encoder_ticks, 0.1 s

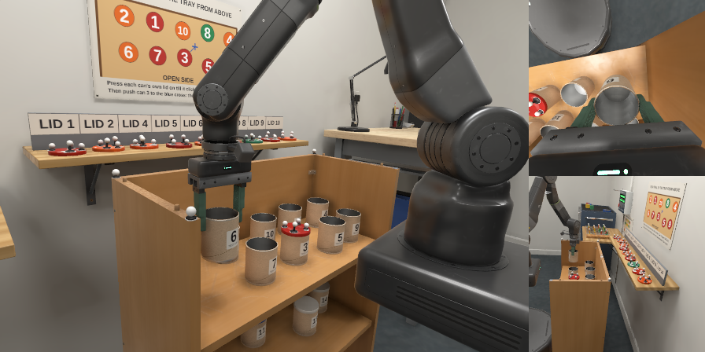R joints -43 39 104 0 37 51, 402 233 172, 0 0 -100, 14 99 0, 70. Torso joints 386. Base. Camera -37 589 390, 66 -72 -22, -73 -68 4
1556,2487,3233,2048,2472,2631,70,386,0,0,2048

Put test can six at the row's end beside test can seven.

1557,2523,3234,2048,2435,2630,64,386,0,0,2048
